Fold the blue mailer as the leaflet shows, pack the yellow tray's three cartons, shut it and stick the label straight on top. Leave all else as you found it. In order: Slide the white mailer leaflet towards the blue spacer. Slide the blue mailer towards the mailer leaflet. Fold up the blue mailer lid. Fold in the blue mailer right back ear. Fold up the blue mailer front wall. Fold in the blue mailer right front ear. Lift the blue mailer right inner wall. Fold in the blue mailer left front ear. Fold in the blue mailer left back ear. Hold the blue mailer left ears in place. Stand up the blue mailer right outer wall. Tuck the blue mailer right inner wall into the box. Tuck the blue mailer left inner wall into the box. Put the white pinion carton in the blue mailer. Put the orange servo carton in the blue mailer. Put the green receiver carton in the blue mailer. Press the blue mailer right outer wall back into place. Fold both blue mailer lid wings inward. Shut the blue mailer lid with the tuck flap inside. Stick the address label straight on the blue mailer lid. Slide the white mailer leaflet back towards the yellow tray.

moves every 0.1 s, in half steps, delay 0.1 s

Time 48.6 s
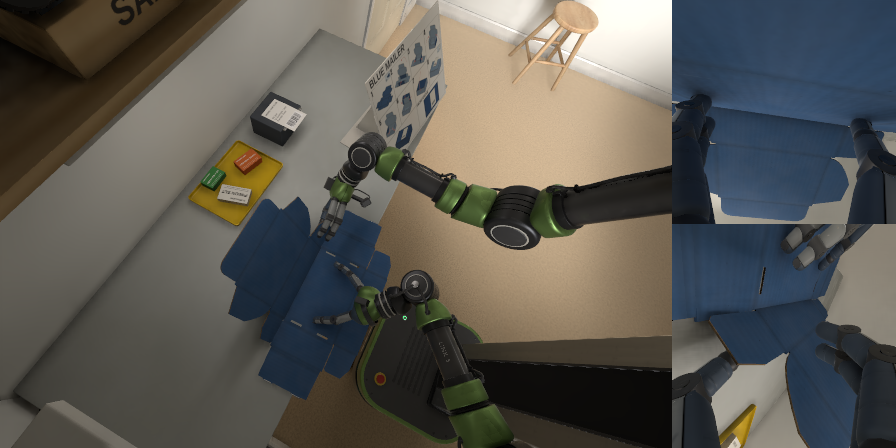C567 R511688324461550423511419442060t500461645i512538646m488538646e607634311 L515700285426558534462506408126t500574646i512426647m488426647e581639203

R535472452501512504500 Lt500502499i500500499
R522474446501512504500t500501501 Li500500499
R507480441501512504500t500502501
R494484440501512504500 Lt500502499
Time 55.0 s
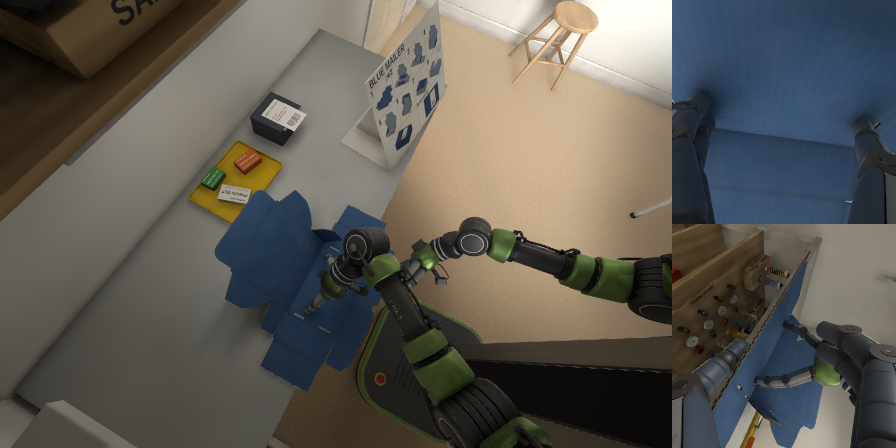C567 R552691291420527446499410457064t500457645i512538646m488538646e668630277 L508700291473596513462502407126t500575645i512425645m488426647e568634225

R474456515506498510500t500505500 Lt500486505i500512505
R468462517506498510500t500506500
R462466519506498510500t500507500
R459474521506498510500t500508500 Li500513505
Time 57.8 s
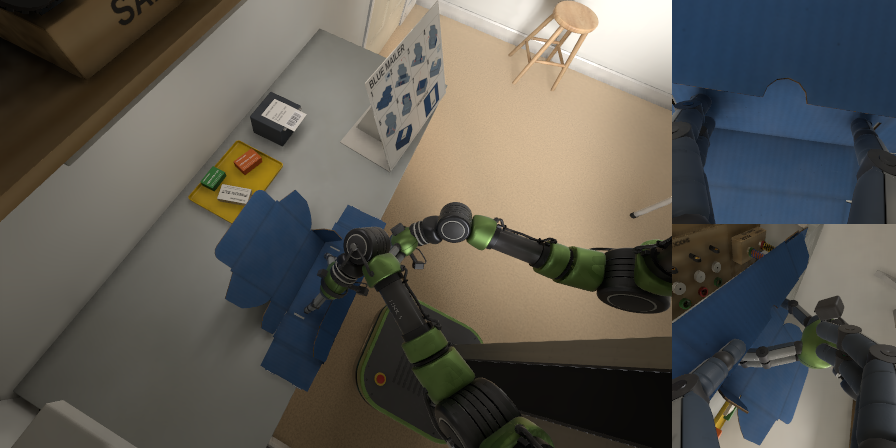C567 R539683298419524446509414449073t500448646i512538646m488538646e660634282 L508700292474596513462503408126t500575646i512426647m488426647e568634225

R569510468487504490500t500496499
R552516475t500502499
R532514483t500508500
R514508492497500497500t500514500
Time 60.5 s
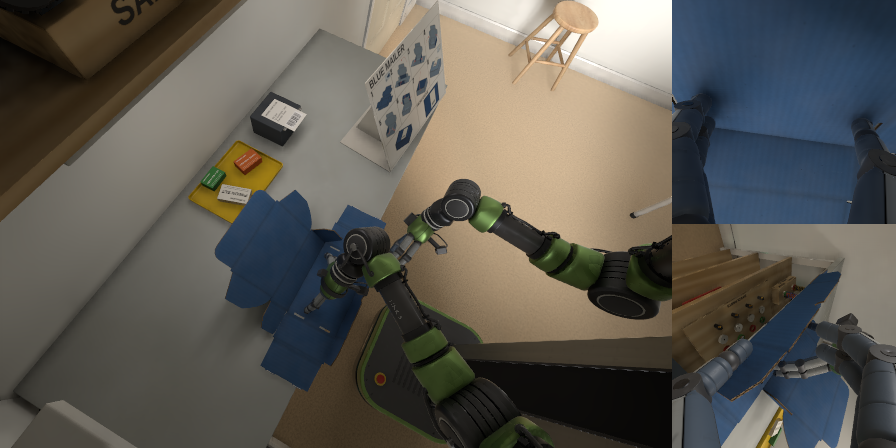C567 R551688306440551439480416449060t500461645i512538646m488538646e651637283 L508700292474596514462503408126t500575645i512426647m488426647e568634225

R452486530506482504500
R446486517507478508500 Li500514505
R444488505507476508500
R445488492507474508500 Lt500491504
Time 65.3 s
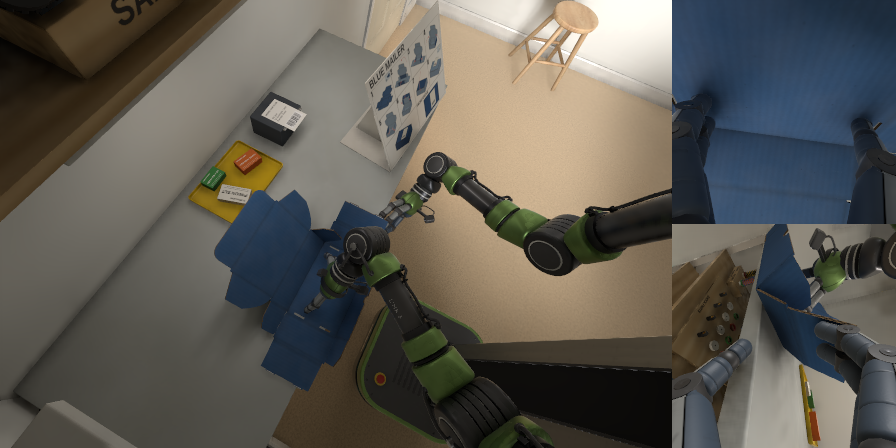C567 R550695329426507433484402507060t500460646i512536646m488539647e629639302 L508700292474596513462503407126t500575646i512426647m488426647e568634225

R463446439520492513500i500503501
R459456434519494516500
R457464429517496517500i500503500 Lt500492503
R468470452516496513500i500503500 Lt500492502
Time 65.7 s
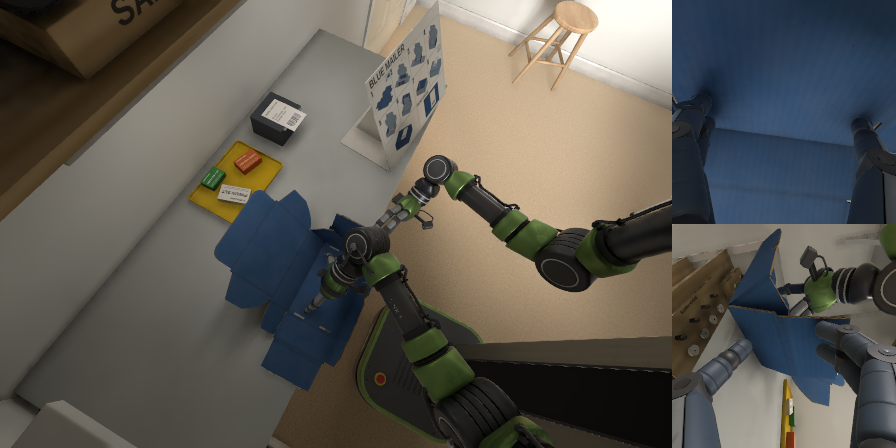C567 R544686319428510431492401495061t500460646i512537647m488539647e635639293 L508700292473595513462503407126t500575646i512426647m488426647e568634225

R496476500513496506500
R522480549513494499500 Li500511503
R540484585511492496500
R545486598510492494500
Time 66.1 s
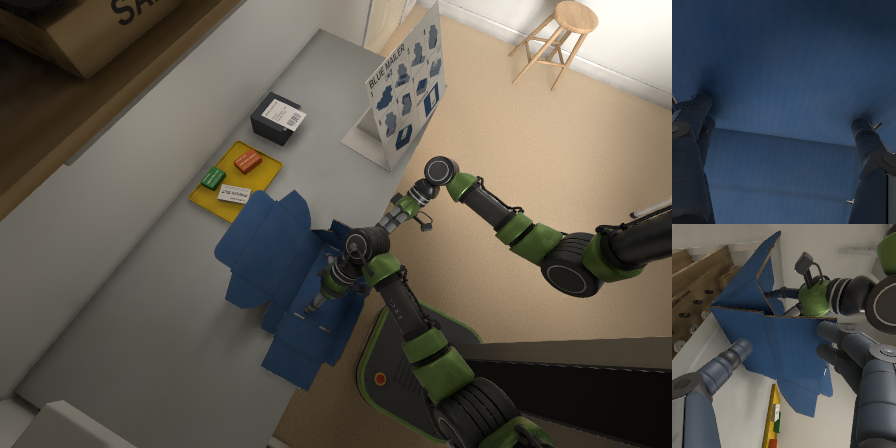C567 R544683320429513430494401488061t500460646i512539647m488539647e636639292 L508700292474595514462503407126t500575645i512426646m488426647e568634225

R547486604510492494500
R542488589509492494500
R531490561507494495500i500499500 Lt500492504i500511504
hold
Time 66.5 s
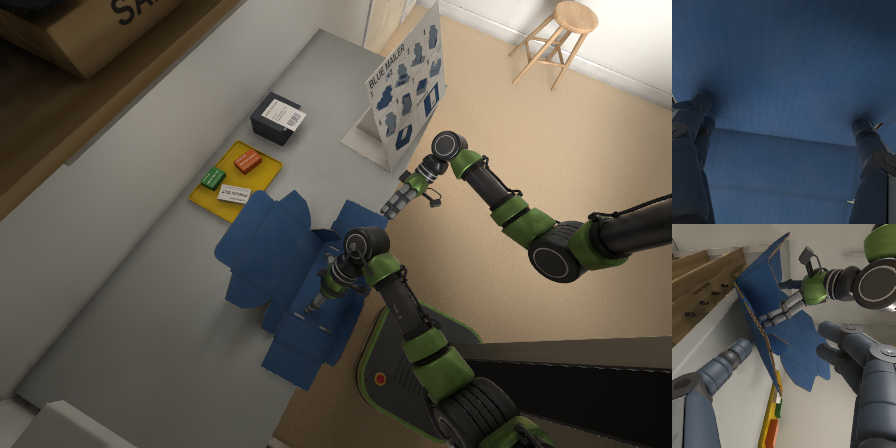C567 R551681335433518428492402483062t500460646i512540647m488539647e631639298 L508700292474595514462503407126t500575645i512426646m488426647e568634225

hold
Ri500499500
Li500511504
hold
Rt500492500i500507500m500508500 L503508490
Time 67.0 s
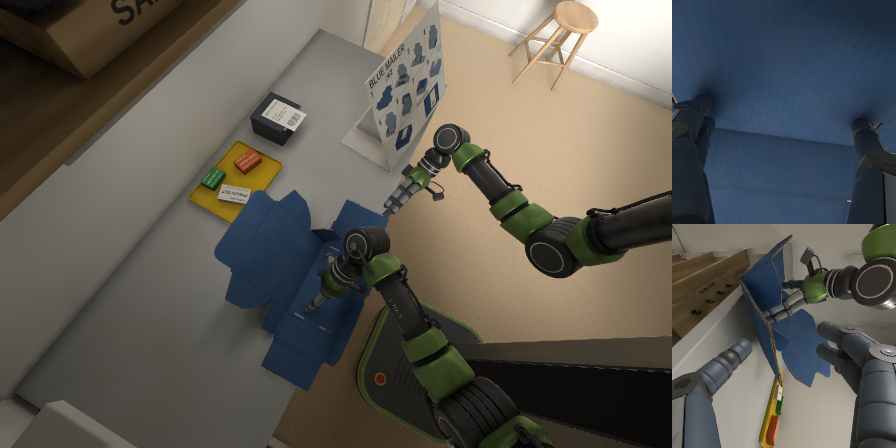C567 R553680337434520428491402481061t500460646i512539647m488539647e630639300 L508700292473595513462503407126t500575646i512426646m488426647e568634225

Rt500484500i500516500m500516500 L497474482499498498500
Rt500484500i500516500m500516500 L505442464505498496500
Rm500511499 L523414437517502489500i500510504
R500490494507500502500i500505499 L548402414528508485500t500503499i500496499
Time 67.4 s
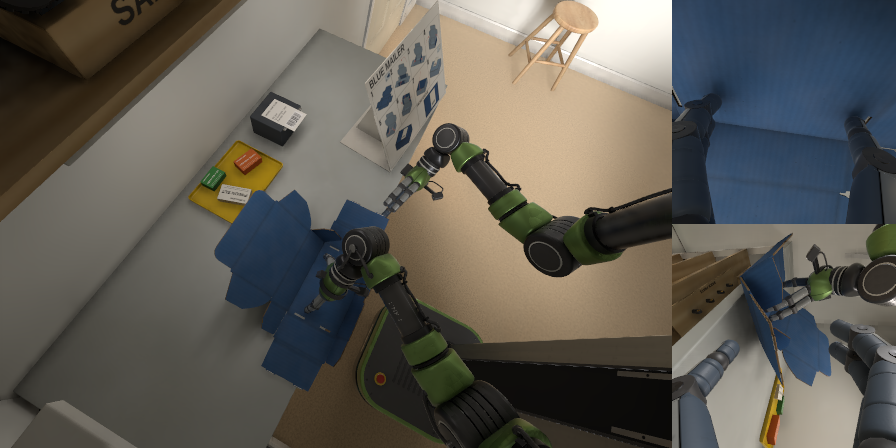C567 R552681338434520428491402482092t500445646i512554647m488554647e630639300 L509694289476596515463505407120t500568649i512436650m488426647e570636220

R495476487522500500500 L563404398537512479500t500506497i500491497
R488460481537500501500 L571414397541514478500t500507497i500491497
R485450478548500501500 L573426402543512479500
R484450476551500499500 L572440411544508481500i500497499
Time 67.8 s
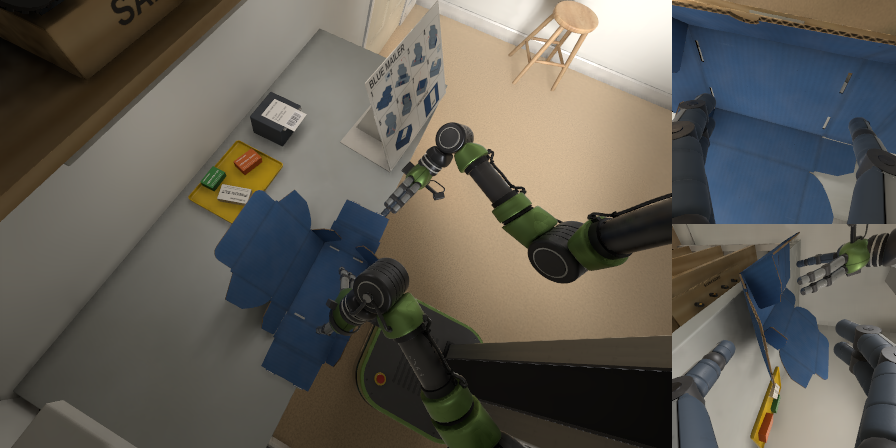C567 R551676336434530431491406467095t500444646i512556646m488556646e633639296 L519681274488593536459528413126t500574646i512427648m488426647e581639200

R485452474552500501500 L574454421547506482500
R487460473548494502500 L573466430547504484500
R488468470543484505500 L571476435549502483500
R489478468536472505500 L559486442549502483500
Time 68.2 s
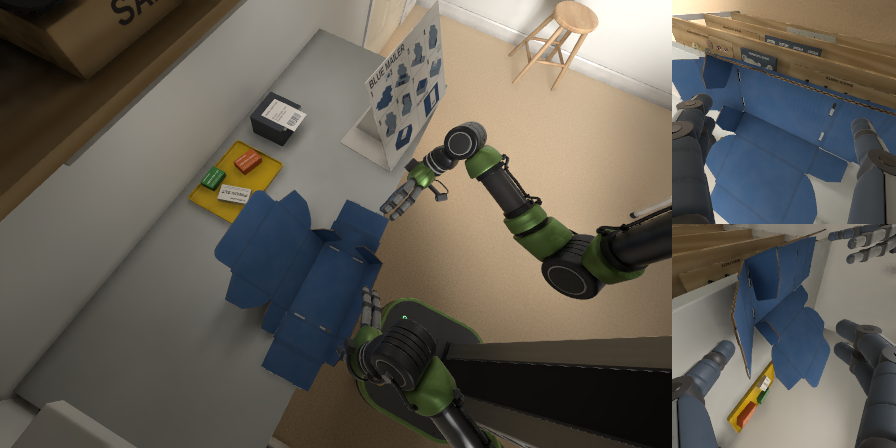C567 R549671333435546440492416446095t500444646i512556646m488556646e637639290 L529675264497584555460549423126t500575646i512426647m488426647e592638186

R489488466533464506500 L541498447549504483500
R490498463530460505500 L519512456548506481500
R490502463530458505500 L495528461548506481500
R491504461530458505500 L476540466546508480500
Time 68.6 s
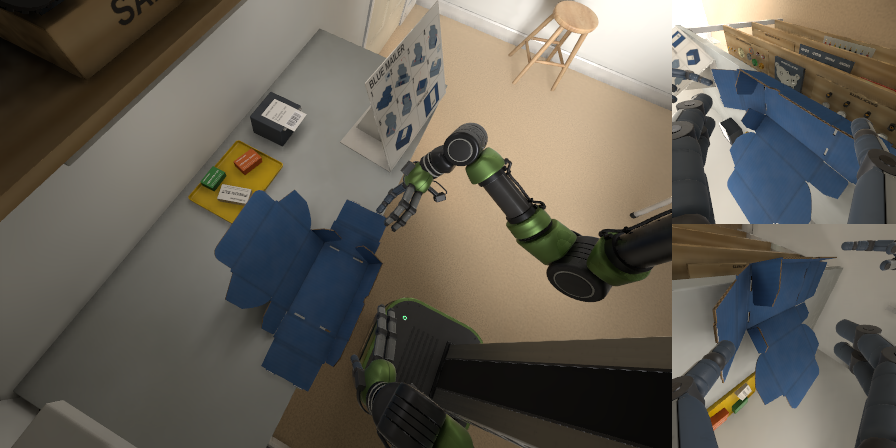C567 R547669327445555438505427431095t500444646i512556646m488556646e639639289 L535674256506567574465571439126t500575646i512426647m488426647e608634179

R489506457530458505500 L460548470546508480500
R486508454530458505500 L458542476541508484500
R483510446530458505500 L469528482
R478512440530460505500
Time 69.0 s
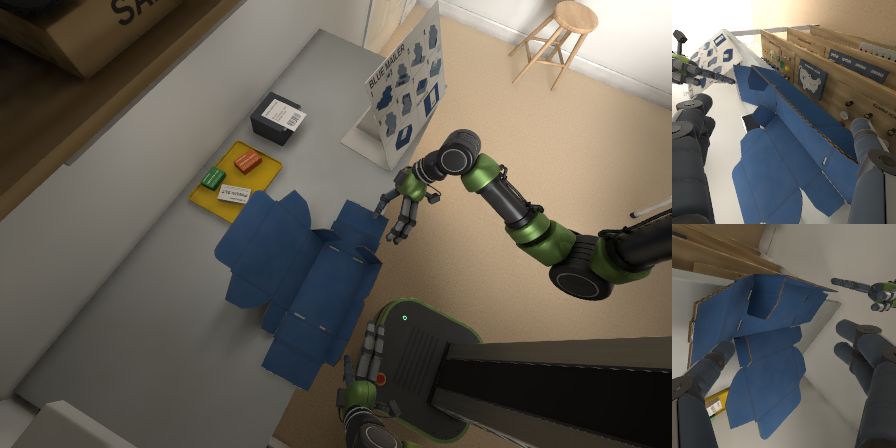C567 R545670320459565436526441423095t500444646i512556646m488556646e640639290 L529681252516544588471588461126t500575646i512426647m488426647e609635191

R475516430534462504500
R472520423537466502500 L501502497502500499500
R466524414540468504500
R459528407542470503500
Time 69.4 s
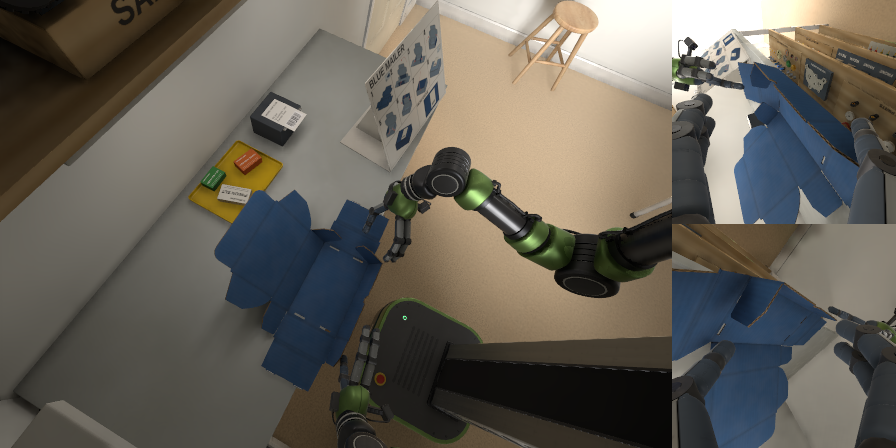C567 R542673310469575441540455421095t500444646i512556646m488556646e641639291 L529682252517542589472589463126t500575646i512426647m488426647e608635192

R454530400542470503500
R453534396542470503500
R453540398539472502500
R461558412533476502500
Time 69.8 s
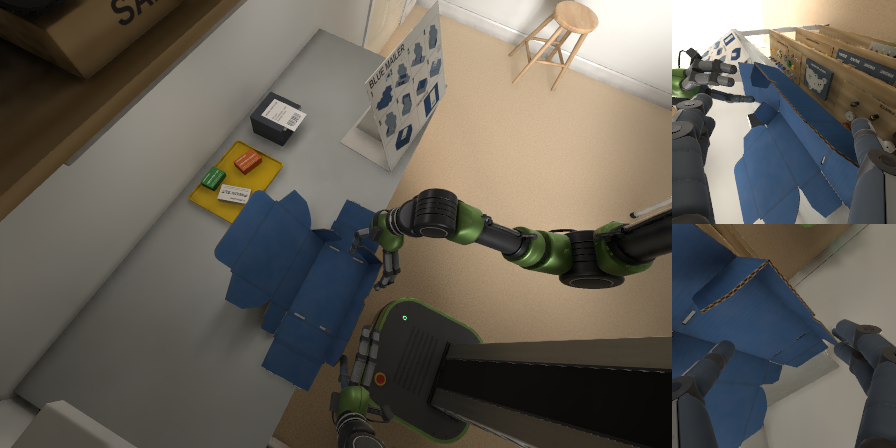C567 R535678296477587456554473420095t500443646i512556646m488556646e642639294 L528682252517542589472589463126t500575646i512426647m488426647e608636192

R475590441522484502500
R488610468 L494496500
R497612488 L478488500500502500500
R503590497 L465480503503504503500
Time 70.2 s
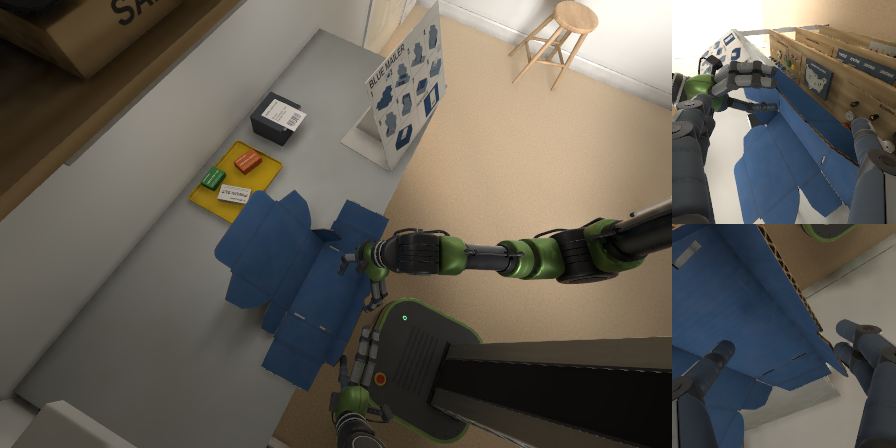C567 R530694287480591465561483422095t500443646i512556646m488556646e638639296 L528681252517542589472589463126t500575646i512426647m488426647e607636192

R504556499 L457476506507510506500
R504530499t500499500 L456476515511516506500
L459480522512520508500
Rt500497500 L466480533514520509500
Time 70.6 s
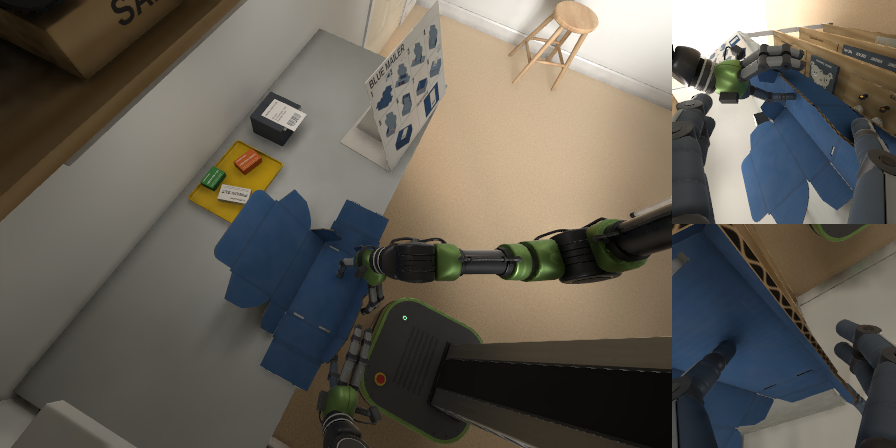C567 R530698287476591467561488422095t500444645i512556646m488556646e639639296 L522678253522539590467589470126t500576645i512426647m488426647e600638194

L478484541513520510500
L494486545511520511500
L510488548509520512500t500498501
Rt500496501 L525492548507520512500
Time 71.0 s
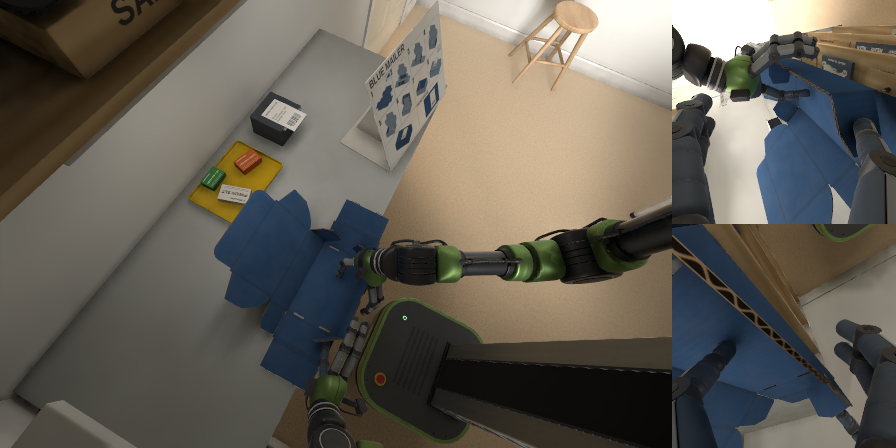C567 R530698287476592468561489422094t500445645i512556646m488556646e640639296 L520675259530535589459589479126t500577645i512426647m488426647e594638194

L537498545506520510500
Rt500495501 L548504539504520511500t500497502
L557512529504520511500t500496502
L551514521504518509500
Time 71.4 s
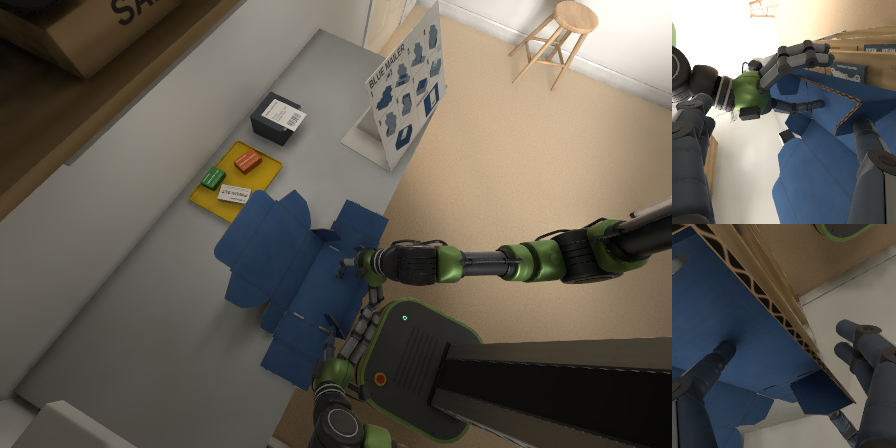C567 R530698287476592468561489422094t500445645i512556646m488556646e640639296 L525675265536534587453587485126t500577645i512426647m488426647e595638193

Rt500494500 L537512511
L505502502502502499500
L463492489499488492500t500498500
Rt500494500 L435488472495478487500
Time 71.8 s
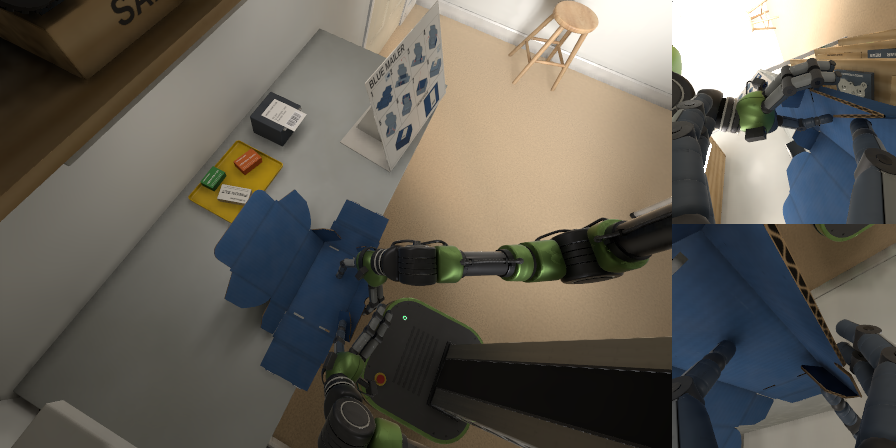C567 R530698287476592468561489422095t500444646i512556646m488556646e640639296 L531676266540534585449586489126t500574646i512426647m488426647e598638191

Rt500493500 L425492452493470483500
L419502446494476485500t500501499
L401512455498492490500t500502499
L378518473501506497500
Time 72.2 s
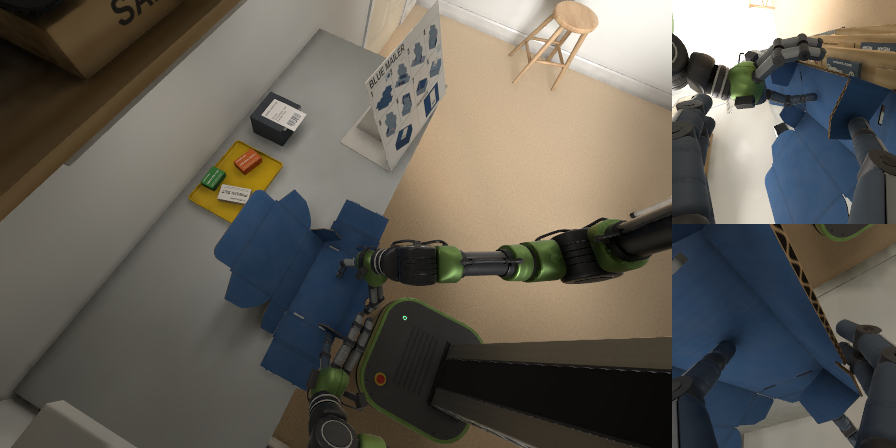C567 R530698286476592468561489422095t500444646i512556646m488556646e640639296 L520675260531534589458589481126t500573646i512426647m488426647e594638194

Rt500493500 L362524488501510502500t500502500
L355528497501510502500
L356530505501508502500
Rt500492499 L361530514500510500500
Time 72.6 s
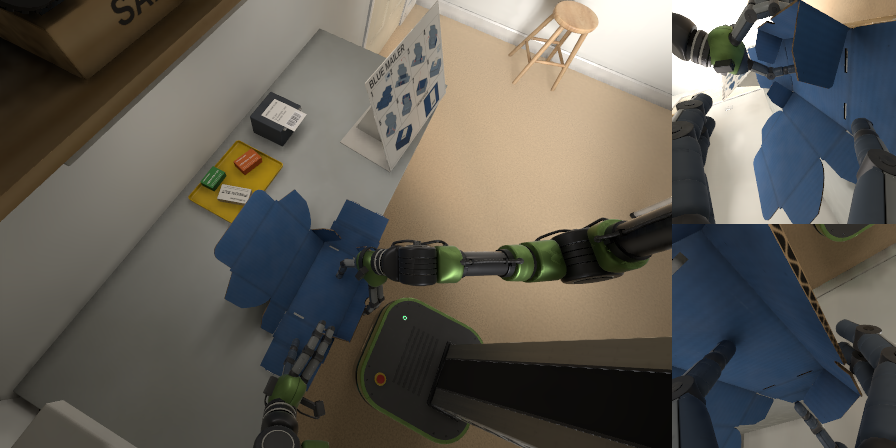C567 R530698287476592468561489422095t500444646i512556646m488556646e640639296 L497680257536532588458589484126t500575646i512426647m488426647e569638199

L371530523503512501500
L403526543503512501500
Rt500492499 L456522573503508501500
Rt500491499 L499516584
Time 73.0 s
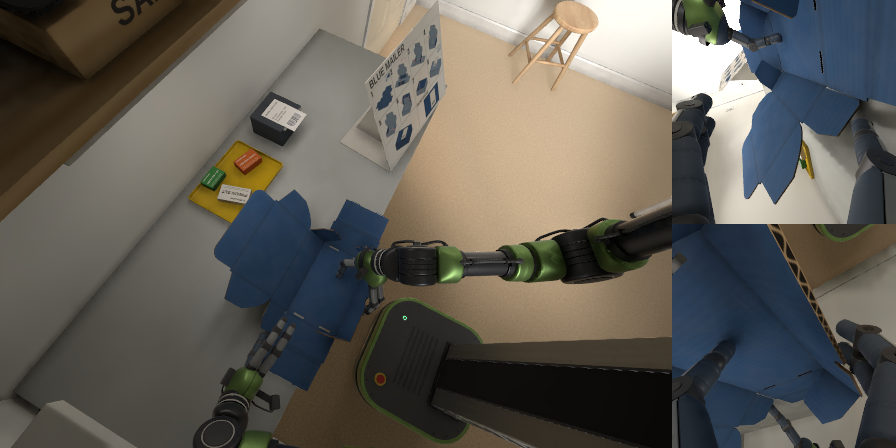C567 R530698286476592468561489421095t500444646i512556646m488556646e640639296 L480684262541531586456589489126t500575646i512426647m488426647e548632203

L516508567
L513504538
hold
hold
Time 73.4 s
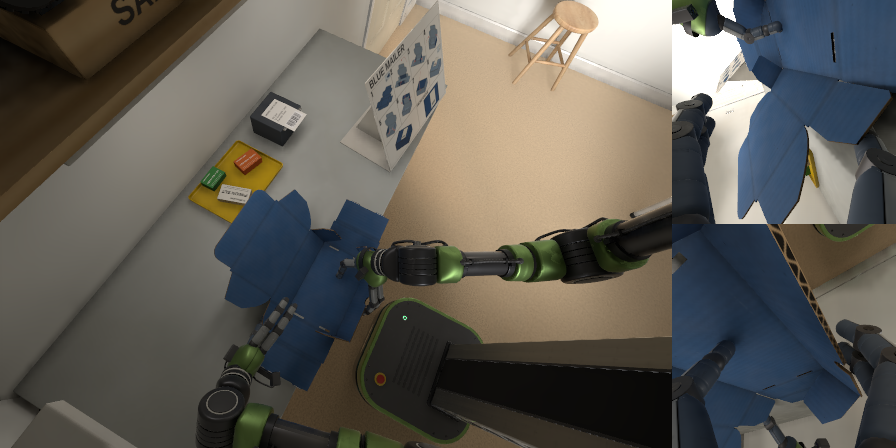C567 R530698286476592468561489422095t500444646i512556646m488556646e640639296 L482684270541531586456589489126t500575646i512426647m488426647e548632205

Rt500491499
Rt500490499
L504496499
L512486487t500501499
L522474479501498502500
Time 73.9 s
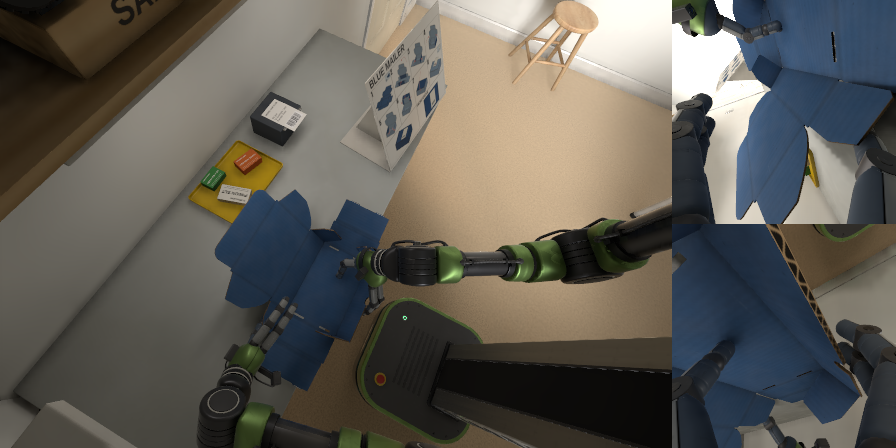C567 R530698286476592468561489422095t500444646i512556646m488556646e640639296 L483684270541531586456589489126t500575646i512426647m488426647e549633205

L534464476501494502500
L542460481501490504500
L549462494503488503500
L552466507503488503500
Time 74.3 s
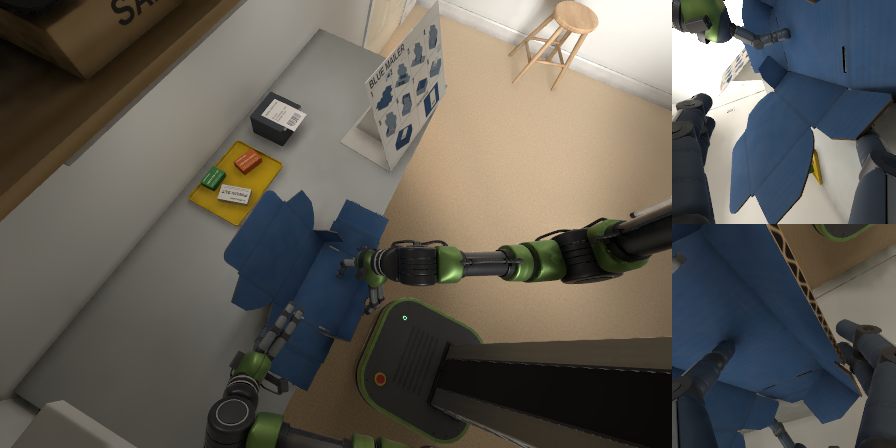C567 R530698286476592468561489422095t500444646i512556646m488556646e640639296 L487680267539531587455589488126t500576645i512426647m488426647e556635203

Rt500490499 L549470521503488503500t500498501
L546476534501488504500
L537484545501488504500
L530492555501488504500t500497502
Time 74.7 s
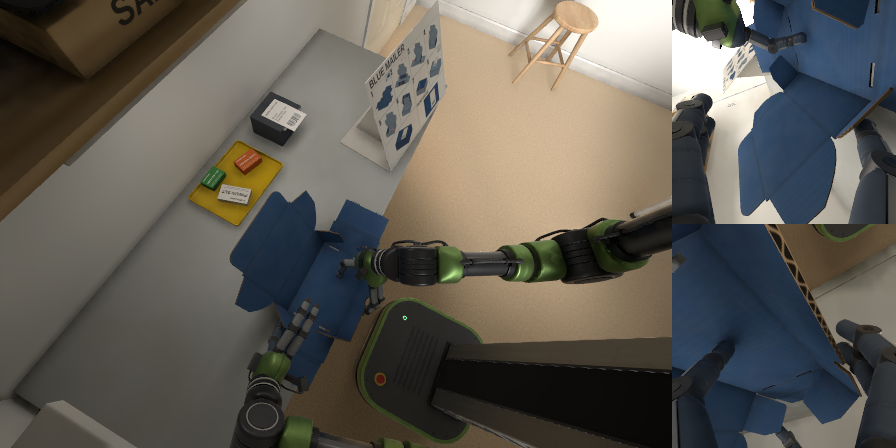C567 R530698286476592468561489422096t500443646i512556646m488556646e640639296 L495674269531531590454588485126t500577644i512426647m488426647e570638200

Rt500490498 L520500561503486503500t500496502
L510510565503486503500
L502520566501486504500
Rt500490499 L497522557501490504500t500497501
